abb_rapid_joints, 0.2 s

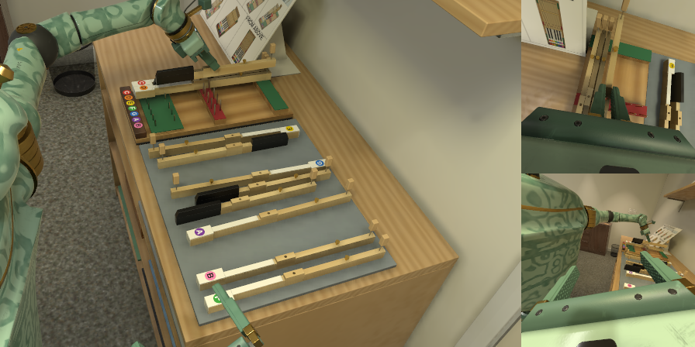R joints 58 35 -27 117 -73 87 -95, 395 -61 241, -41 91 -7, 83 41 38, 110. L joints 109 98 -87 73 -103 67 -30, 478 735 124, 60 16 -78, 26 -97 0, 11. Torso joints 185. Base. Camera 399 -382 814, 16 71 -69, 99 -12 10
T_ROB_R: MoveAbsJ [57.9,35.4,-26.9,117.4,-72.9,86.8,-94.5], vmax, fine, tool0;
T_ROB_R: g_MoveTo 110.0;
T_ROB_L: MoveAbsJ [108.8,98.0,-87.2,73.4,-103.2,66.9,-29.6], vmax, fine, tool0;
T_ROB_L: g_MoveTo 11.1;
Set_torso [184.5];
Set_base [0.0,0.0,0.0];

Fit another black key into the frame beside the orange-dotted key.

T_ROB_L: MoveAbsJ [108.7,98.4,-88.1,73.4,-101.7,65.0,-29.7], vmax, fine, tool0;
T_ROB_L: g_MoveTo 0.2;
Set_base [-0.1,0.0,0.0];
